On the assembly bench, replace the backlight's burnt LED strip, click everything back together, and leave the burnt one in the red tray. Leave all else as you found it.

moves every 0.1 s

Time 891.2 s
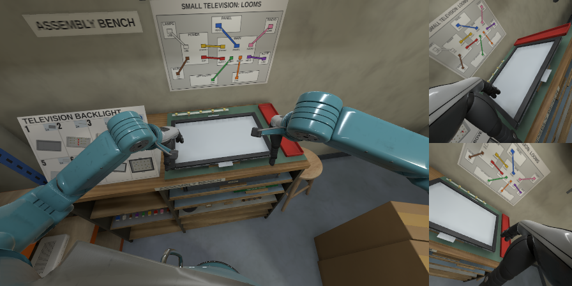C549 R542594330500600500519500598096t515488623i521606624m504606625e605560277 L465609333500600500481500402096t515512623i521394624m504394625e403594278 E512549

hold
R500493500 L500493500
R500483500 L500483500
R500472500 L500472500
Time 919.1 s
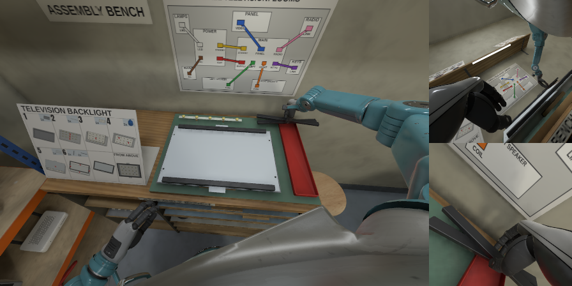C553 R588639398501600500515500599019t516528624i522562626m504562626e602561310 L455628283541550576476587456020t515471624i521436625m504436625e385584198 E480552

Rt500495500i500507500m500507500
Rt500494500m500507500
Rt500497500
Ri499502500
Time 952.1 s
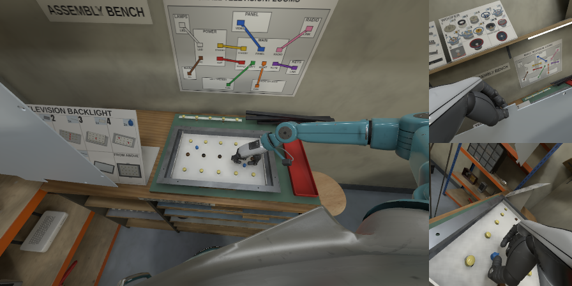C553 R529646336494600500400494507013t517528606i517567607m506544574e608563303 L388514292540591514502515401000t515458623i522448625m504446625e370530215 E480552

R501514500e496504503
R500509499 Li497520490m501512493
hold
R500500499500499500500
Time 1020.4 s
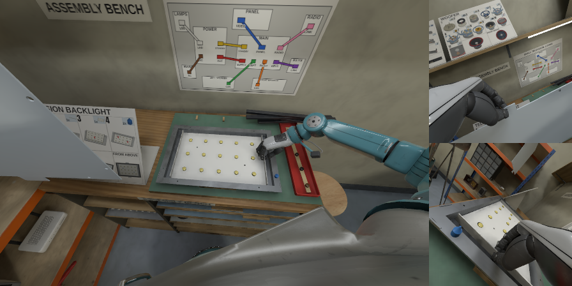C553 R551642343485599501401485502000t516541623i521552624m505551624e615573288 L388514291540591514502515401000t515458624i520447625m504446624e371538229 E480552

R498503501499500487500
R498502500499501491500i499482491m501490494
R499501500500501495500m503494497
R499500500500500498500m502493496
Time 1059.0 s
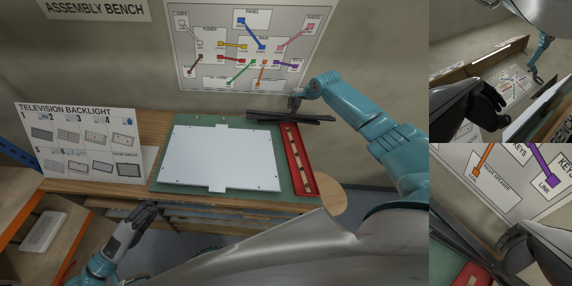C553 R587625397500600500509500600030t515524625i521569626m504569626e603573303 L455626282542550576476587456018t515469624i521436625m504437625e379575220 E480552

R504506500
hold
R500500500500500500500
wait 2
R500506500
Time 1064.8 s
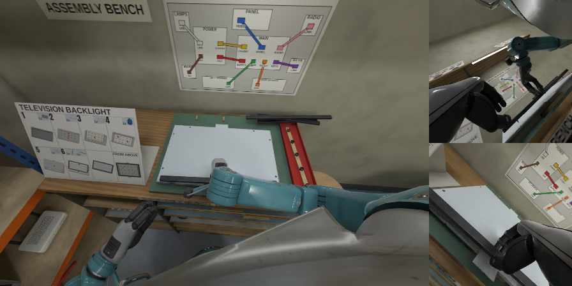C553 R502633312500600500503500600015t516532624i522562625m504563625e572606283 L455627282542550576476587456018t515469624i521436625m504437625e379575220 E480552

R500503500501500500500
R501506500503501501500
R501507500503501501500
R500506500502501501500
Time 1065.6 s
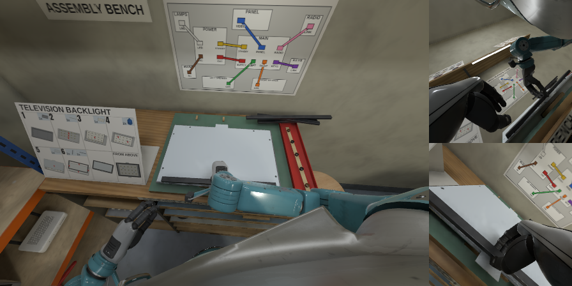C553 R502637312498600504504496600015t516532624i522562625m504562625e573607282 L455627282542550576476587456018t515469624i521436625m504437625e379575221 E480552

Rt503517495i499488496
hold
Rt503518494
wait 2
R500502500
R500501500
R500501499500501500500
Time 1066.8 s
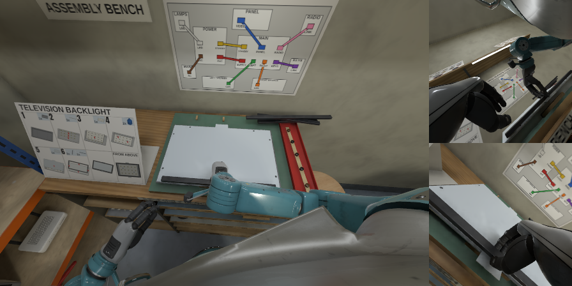C553 R502637312498600504507496600015t516532624i521562625m504563625e573607281 L455627282542550576476587456018t515469624i521436625m504437625e379575220 E480552

R499503500
R499502500
Rm501495498
Rt504519494
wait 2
R499502500t502510497i499493498m500497499
Rt500499500i500499500m499500500
Ri500501500m500501500
Rt500498500i500502500m500502500
Rt500498500i500502500m501502500
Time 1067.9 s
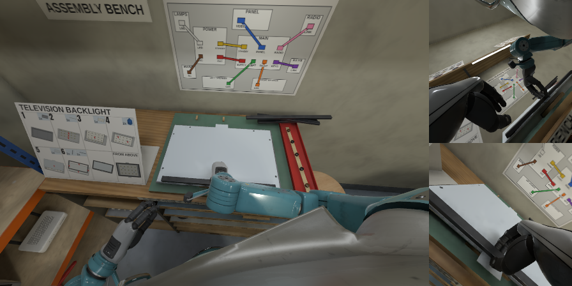C553 R502638312498600504507496600018t515531624i521564625m505564625e573607281 L455627282542550576476587456018t515469624i521436625m504437625e379575220 E480552

Rt501497500i500503500m500503500
Rt501496500
Rt501496501m500501500
R500502499t501495501
hold
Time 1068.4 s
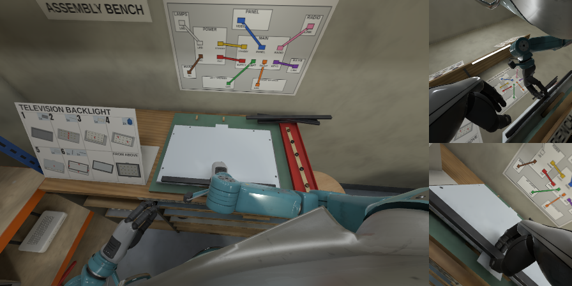C553 R502638312498600504507496600022t515530624i521567625m505567625e573607281 L455627282542550576476587456018t515469624i521436625m504437625e379575220 E480552

R500500499499500499500t501495501
R501495499498498499500
R501491500498497499500
R501491501498497499500t500499500
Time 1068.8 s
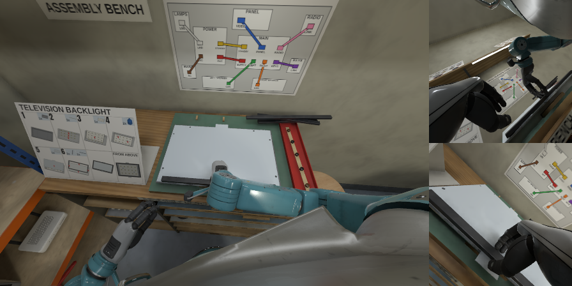C553 R502635311499600501504499600026t516525625i521567625m505567625e573607281 L455627282542550576476587456018t515469624i521436625m504437625e379575220 E480552

R500493500498498499500t499501500
Rm499501500
R500499500i500501500
hold
hold
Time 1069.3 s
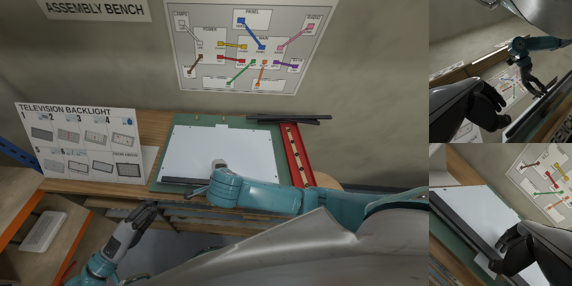C553 R502634311500600500503500600026t515526625i521567625m504567625e572607282 L455627282542550576476587456018t515469624i521436625m504437625e379575220 E480552

Rt500506500i500495500m500495500
hold
Rt500506500i500495500
Rt500505500i500494500m500495500
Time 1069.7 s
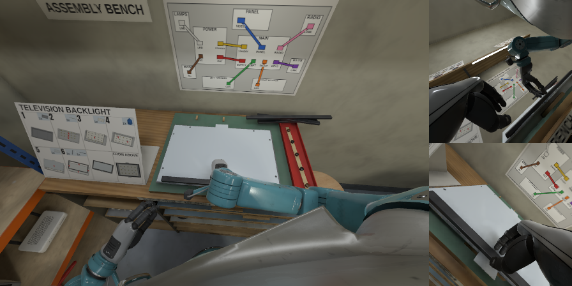C553 R502634311500600500503500600015t515532625i521562626m504563625e572607282 L455627282542550576476587456018t515469624i521436625m504437625e379575220 E480552

Rt500505500i500495500m500495500
Rt500505500i500494500m500495500
Rt500505500i500494500m500495500
Rt500505500i500494500m500495500
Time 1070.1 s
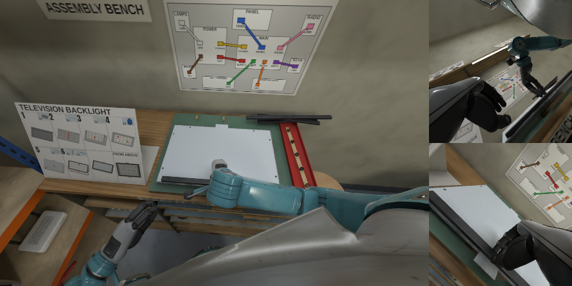C553 R502634311500600500503500600003t515538625i521555626m504556625e572607282 L455627282542550576476587456018t515469624i521436625m504437625e379575220 E480552

Rt500505500i500494500m500495500
Rt500505500m500495500
R500502500t500509497i499493498m500497499
R500506500t502520492i498486494m501494497
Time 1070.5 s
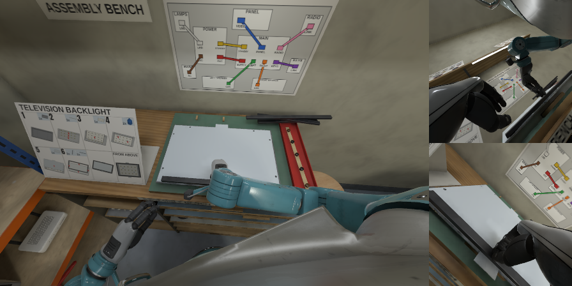C553 R502634311500600500503500600000t515542625i521551626m504551625e572607282 L455627282542550576476587456018t515469624i521436625m504437625e379575220 E480552

R501510500t502517493i499488495
R501513500t504529486i498481490m501492496
R501515501t505531485i498480490
Rt505531484i497480490m500492496
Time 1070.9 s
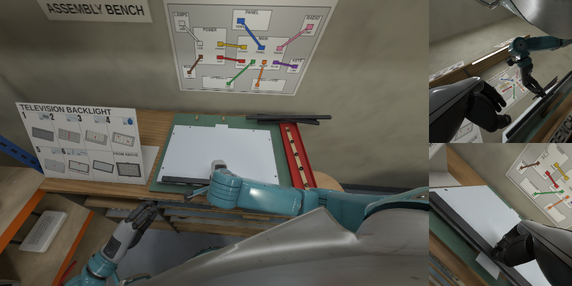C552 R502635312499600501503499600000t513543624i522548625m505549624e572607282 L455627283542550576476587456018t515469624i521436625m504437625e379575221 E480552

R502514502t505526488i497484493m499494497
Rt505521491i498487494m499495497
Rt504516494i498491496m500497499
Rt504511497i499495498m501499500
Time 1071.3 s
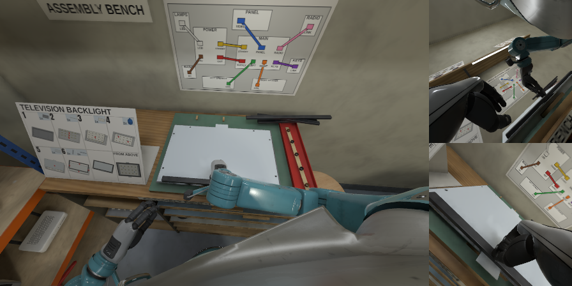C552 R502635312499600500503500600000t512543624i520547624m504550624e572607282 L455627283542550576476587456018t515469624i521436625m504437625e379575221 E480552

Rt504507498i500498499m501501500
R504513502t504507498
R505502503t503501499i500504501m500505500e503497505
R508489507t503490500i501513501m500509500
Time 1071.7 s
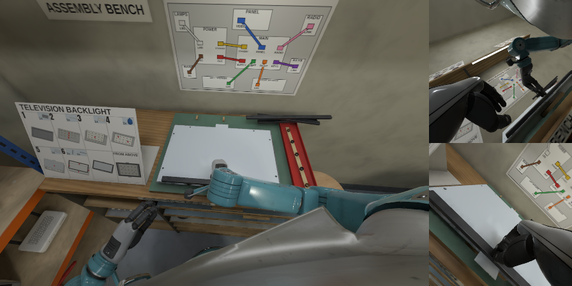C553 R503634312500600500503500600000t513541624i521549625m504553624e573607283 L455627282542550576476587456018t515469624i521436625m504437625e379575220 E480552

R517481521t502484500i500519502m500514501
R527480531500499500500t502484501i501517501m500514501
R534487537t500490500i500512499m500510501
R539494538500499500500
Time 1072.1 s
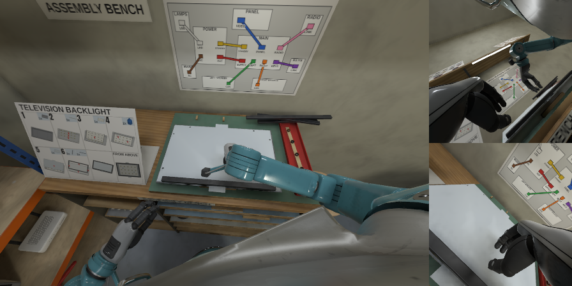C553 R512628323500600500502500600026t515526625i522567626m504567625e581601288 L455626282542550576476587456018t515469624i521436625m504437625e379575220 E480552

R542497536500499500500e543475505
R543497535t500499500e542472504
R542498536500499500500
R540500538
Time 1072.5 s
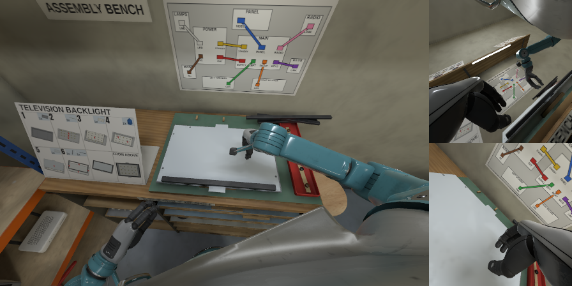C553 R532627341500600499500501600030t515524625i521569625m504569626e598591290 L455627282542550576476587456018t515469624i521436625m504437625e379575220 E480552

R539500538501499500500
R540500538501499500500
R540500538500499500500
R540500538
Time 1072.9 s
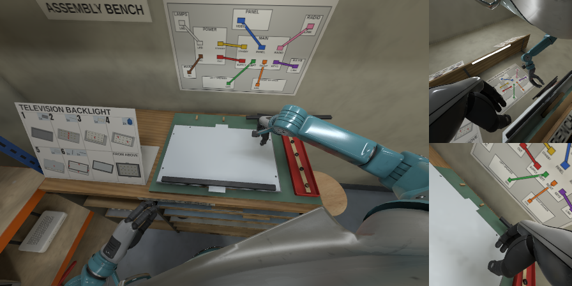C553 R548627357500600499499501600030t515524625i521569625m504569626e608581290 L455627282542550576476587456018t515469624i521436625m504437625e379575220 E480552

R539500539
R540500539501499500500
R540500538
R540500538501499500500
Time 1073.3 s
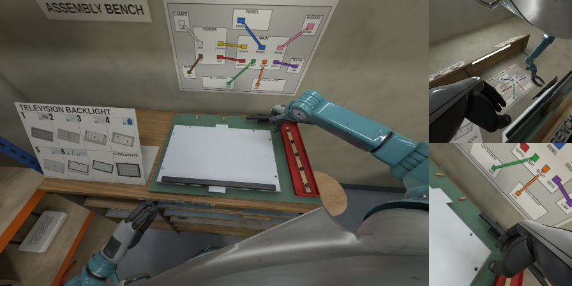C553 R563627372500600499497501600030t515524625i521569625m504569626e611575292 L455627282542550576476587456018t515469624i521436625m504437625e379575220 E480552

R539500538500499500500
R539500538
R539501538501499500500
R537502536
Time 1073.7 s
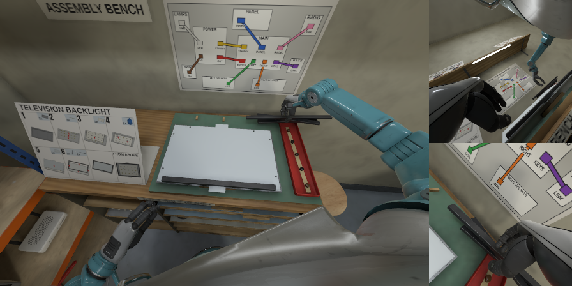C553 R581627390500600499496501600030t515524625i521569625m504569626e608573297 L455627282542550576476587456018t515469624i521436625m504437625e379575220 E480552

R530505529
R521507520
R511505511
hold
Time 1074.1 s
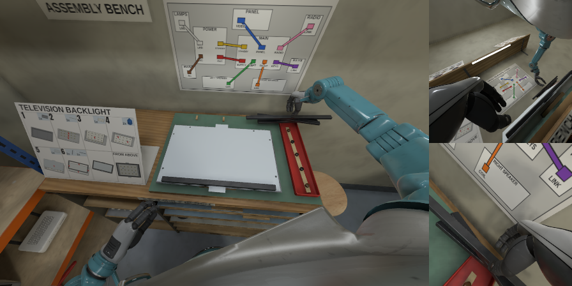C553 R588629398500600500496500600030t515524625i521569625m504569626e602573303 L455627282542550576476587456018t515469624i521436625m504437625e379575220 E480552

hold
hold
hold
R499506499500499500500
R499512499500498500500
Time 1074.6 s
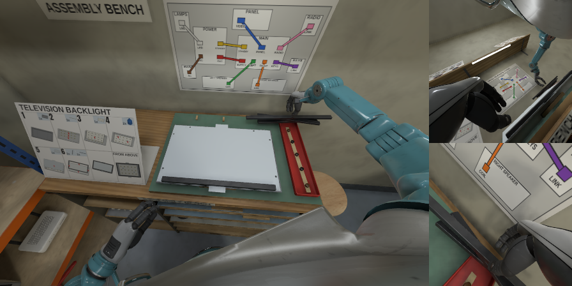C553 R588629398500600500496500600030t515524625i521569625m504569626e602574303 L455627282542550576476587456018t515469624i521436625m504437625e379575220 E480552

R499515499
R499513499
R499508499
hold
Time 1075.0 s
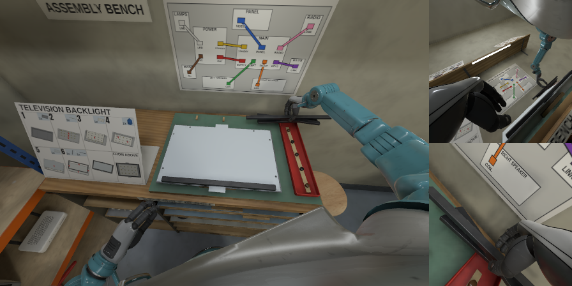C553 R588635397500600500494500600030t515524625i521569625m504569626e601575303 L455627282542550576476587456018t515469624i521436625m504437625e379575220 E480552

hold
hold
Rt500506500i500496501m500494500
hold
Rt500506500i500495500m500494500
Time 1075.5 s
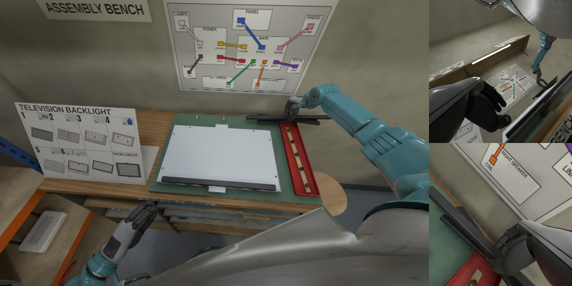C553 R588635397500600500494500600021t515529625i521566626m504564626e601575302 L455627282542550576476587456018t515469624i521436625m504437625e379575220 E480552

Rt500505500i500494500m500496500
Rt501507498i499493498m500497499
Rt502517494i499488496m500494497
R500494500t502523491i499485494m500492496
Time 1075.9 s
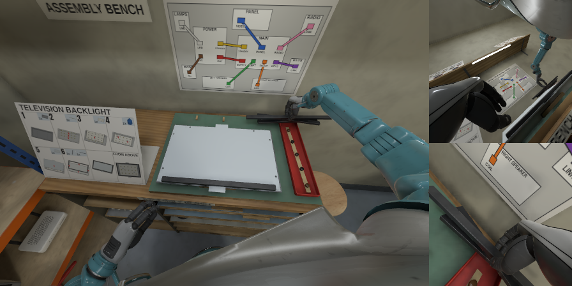C553 R588635397500600500494500600015t515532624i521562625m504562625e601575302 L455627282542550576476587456018t515469624i521436625m504437625e379575220 E480552

R499484500t502520493i499488496m500494497
R488481498t502520493i499486495m500493497
R469487494e503498499
R455495491500501500500i500487495e498503500
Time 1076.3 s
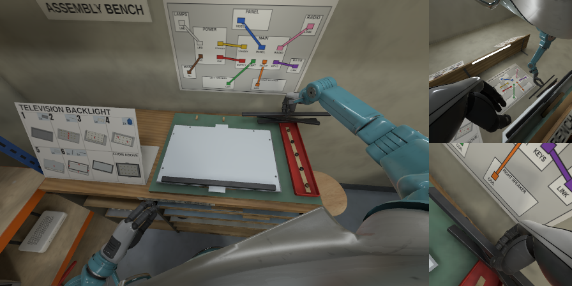C553 R580629395500600500494500600014t515532624i520562625m504562625e602574302 L455627282542550576476587456018t515469624i521436625m504437625e379575220 E480552

R448498490500502500500
R446500489t501518494i500488496
R446500490500501500500m500494498
R446500490500501500500
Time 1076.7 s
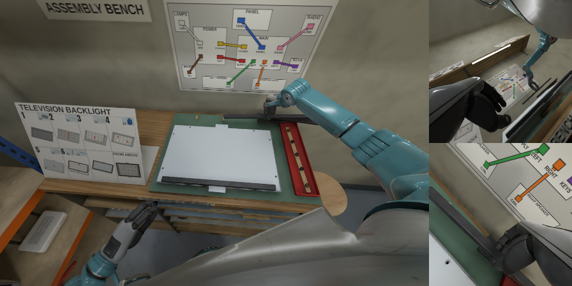C553 R557629391500600500497500600015t515532624i521562625m504562625e597578303 L455627282542550576476587456018t515469624i521436625m504437625e379575220 E480552

R445500490500502500500
R445500489
R445500489500501500500
R446500490500502500500t502517495i499489497
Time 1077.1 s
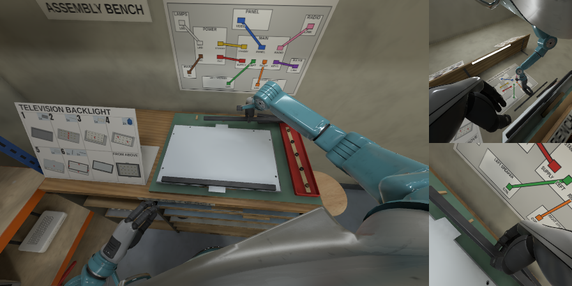C553 R537629386500600500499500600015t515532624i521562625m504562625e586584306 L455627282542550576476587456018t515469624i521436625m504437625e379575220 E480552

R446500489t502516495
R446500489500502500500
R447500490t501515495m501494498e462504508
R456504492500501500500t501514496i500490497m501495498e468502506
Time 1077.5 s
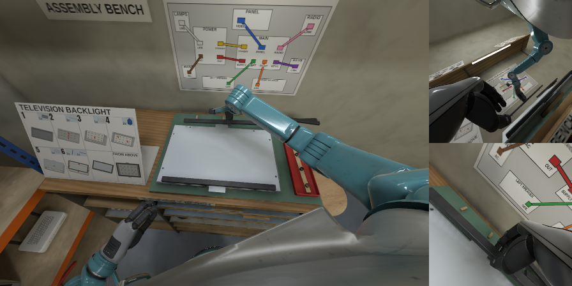C553 R512629381500600500501500600015t515532624i521562626m504562625e570588309 L455627282542550576476587456018t515469624i521436625m504437625e379575220 E480552

R472510494t501513496i500491497
R486514496
R496513499t501512496i499492497
R499508500
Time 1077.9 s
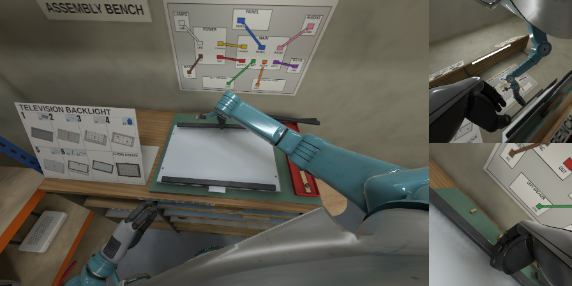C553 R507634380500600500502500600015t515531624i521561625m504562625e564589309 L455627282542550576476587456018t515469624i521436625m504437625e379575220 E480552

hold
Rt501515496i500491497
R501500500t502517495i500490497m500494498
Rt502518494i499489496
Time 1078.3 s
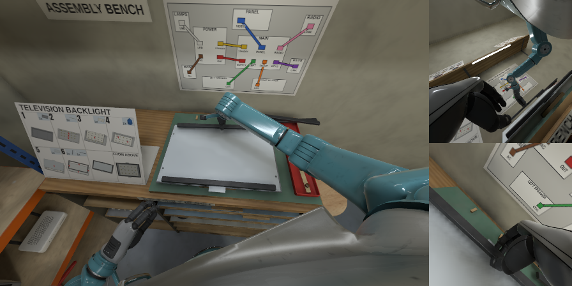C553 R507634380500600500502500600015t515532624i522562625m504562625e564589309 L455627282542550576476587456018t515469624i521436625m504437625e379575220 E480552

hold
Rt502516495
R500501501500501500500t501515495i500490497
R500503503501503501500
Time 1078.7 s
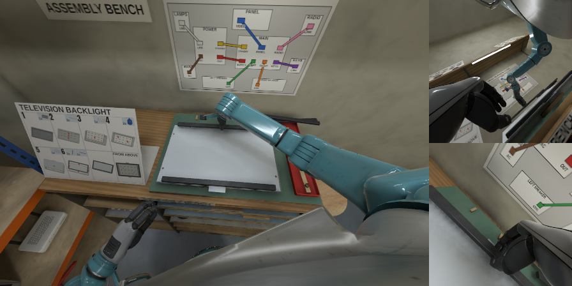C553 R507635380500600500502500600015t515532624i521562625m504562625e564589309 L455627282542550576476587456018t515469624i521436625m504437625e379575220 E480552

R499504504
R499506502
R500506501
R500506500t501514496i499491497m500495498
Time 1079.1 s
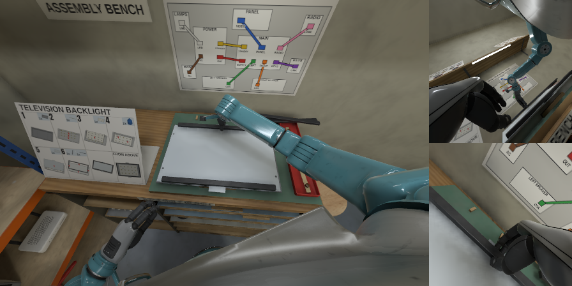C553 R507637381499600501504499600015t515532624i521562625m504562625e563590308 L455627282542550576476587456018t515469624i521436625m504437625e379575220 E480552

R500504500
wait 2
Rt501511497i500494498m500497499
Rt500504499i500498499m500499499
Rt500499500i500501500m500501500
Rt500499500i500501500m500501500
Rt500498500i500502500m500502500
Rt500498500i500502500m500503500
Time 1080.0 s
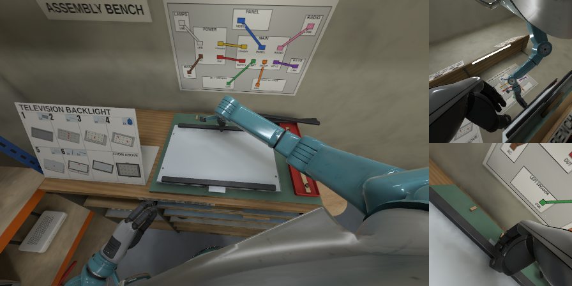C553 R507638381499600501504499600019t515529624i521563625m504563625e562590308 L455627282542550576476587456018t515469624i521436625m504437625e379575220 E480552

Rt500496500i500504500m500504500
R500501500i500503500
Rt500496500
hold
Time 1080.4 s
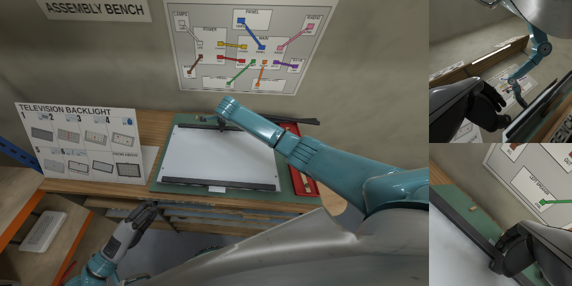C553 R507638381499600501504499600026t514526624i521567625m504567625e562590308 L455627282542550576476587456018t515469624i521436625m504437625e379575220 E480552

R500499499
R500493499
R500487499499499499500t501500500
R499489499t501501500
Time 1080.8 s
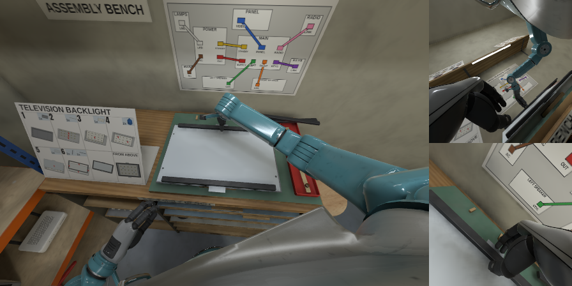C553 R507634381500600500504500600027t515525624i521567625m504567625e563590309 L455627282542550576476587456018t515469624i521436625m504437625e379575220 E480552

R499495499499499500500t500502500
hold
Rt500501500
hold
Rt500504500i500495500m500495500
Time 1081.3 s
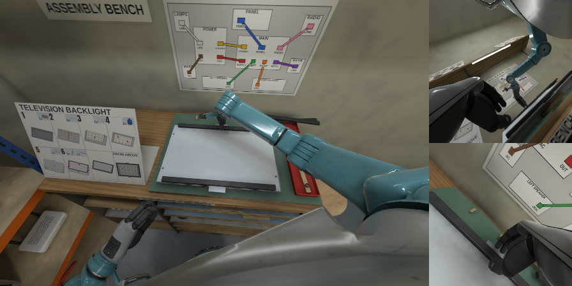C553 R507634380500600500503500600025t515526624i521567625m504567625e563589309 L455627282542550576476587456018t515469624i521436625m504437625e379575220 E480552

hold
Rt500504500i500495500m500495500
Rt500504500i500495500m500495500
Rt500504500i500495500m500495500
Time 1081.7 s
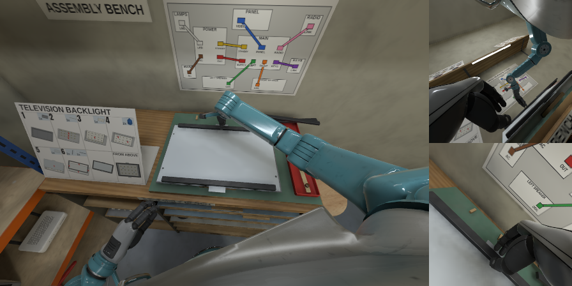C553 R507634380500600500503500600015t515531624i521561625m504561625e563589309 L455627282542550576476587456018t515469624i521436625m504437625e379575220 E480552

Rt500504500i500495500m500495500
Rt500504500i500495500m500494500
Rt500504500i500495500m500494500
Rt500504500i500494500m500494500
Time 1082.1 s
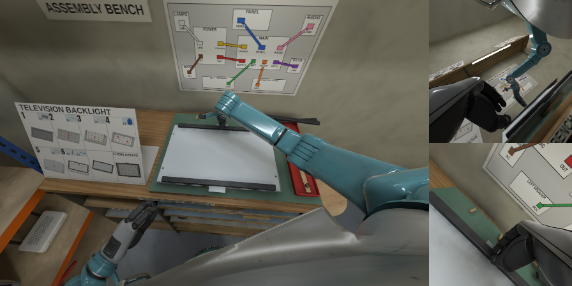C553 R507634380500600500503500600003t515536624i521554626m504553626e563589309 L455627282542550576476587456018t515469624i521436625m504437625e379575220 E480552

Rt500504500
R500503501t500504500
R500507501t500504500
R500510500t500502500
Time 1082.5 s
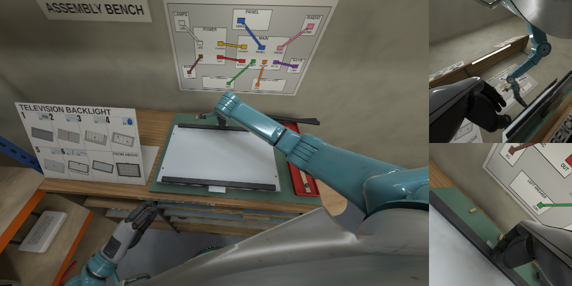C553 R507635381500600500503500600000t515539625i521550625m504549625e562589309 L455627282542550576476587456018t515469624i521436625m504437625e379575221 E480552

R501513499t501509497i499495498m500498499
R501515499t502520491i499487494m501495497
R501516499t504531485i498480490m501491495
Rt505532484i498481490
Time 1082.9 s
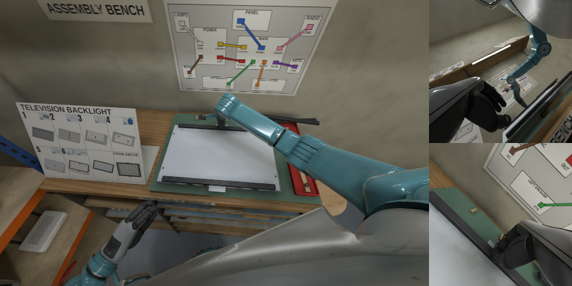C552 R506635381499600500503500600000t513541624i522546624m505547624e562590309 L455627283542550576476587456018t515469624i521436625m504437625e379575221 E480552

Rt505527488i497485493
Rt505521491i498489495m500494498
Rt504517494i499492497m499496499
Rt504512496i499495498m499498499
